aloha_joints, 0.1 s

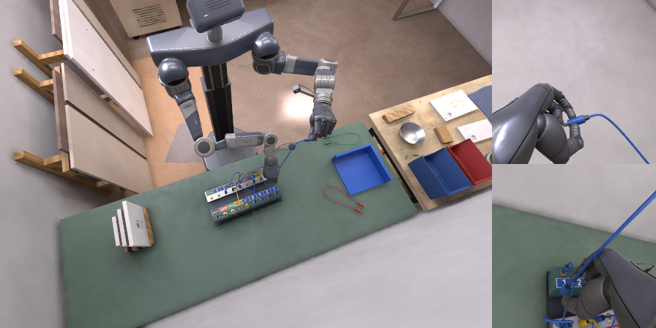R joints -9 66 -79 67 21 -87 107, 563 114 1012, 17 18 -97, 89 -46 7, 14, tips 15 26 124, 15 67 125, 7 43 74, -10 40 66, -21 39 59. L joints 61 87 -55 100 80 -33 14, 585 176 1433, 68 -47 -56, -50 26 -83, 2, tips 17 -34 106, 18 -57 108, 7 -46 62, -10 -43 55, -22 -42 51. Torso joints 694. Base. Camera 821 -166 2131, -32 13 -94, 35 94 1
[1.056, 1.516, -0.962, 1.739, 1.399, -0.572, 0.237, 0.02, 0.017, -0.034, 0.106, 0.018, -0.057, 0.108, 0.007, -0.046, 0.062, -0.010, -0.043, 0.055, -0.022, -0.042, 0.051, -0.166, 1.158, -1.375, 1.174, 0.365, -1.518, 1.866, 0.15, 0.015, 0.026, 0.124, 0.015, 0.067, 0.125, 0.007, 0.043, 0.074, -0.010, 0.040, 0.066, -0.021, 0.039, 0.059, 0.694, 0.000, 0.000, 0.000]

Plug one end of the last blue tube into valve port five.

[1.056, 1.517, -0.962, 1.739, 1.399, -0.572, 0.238, 0.00, 0.018, -0.041, 0.104, 0.020, -0.049, 0.104, 0.007, -0.046, 0.062, -0.010, -0.043, 0.055, -0.021, -0.041, 0.051, -0.183, 1.161, -1.369, 1.148, 0.365, -1.508, 1.865, 0.16, 0.015, 0.027, 0.124, 0.016, 0.067, 0.126, 0.007, 0.043, 0.074, -0.010, 0.040, 0.066, -0.022, 0.039, 0.060, 0.694, 0.000, 0.000, 0.000]
